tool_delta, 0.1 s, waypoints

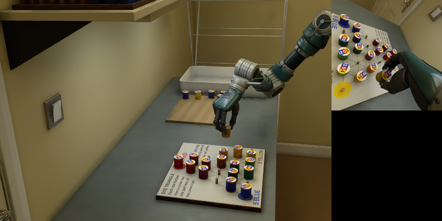R 200 588 1305, -4 100 -2, -78 -5 -63, 25, tips 15 27 124, 24 67 125, 6 67 125, -10 43 56, -22 42 51. Base. Camera 708, -1 37 93, 100 4 0

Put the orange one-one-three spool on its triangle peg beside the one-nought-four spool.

R567528502500502481486t500513497i499495499m501494499r500500500l501499501 B500500500
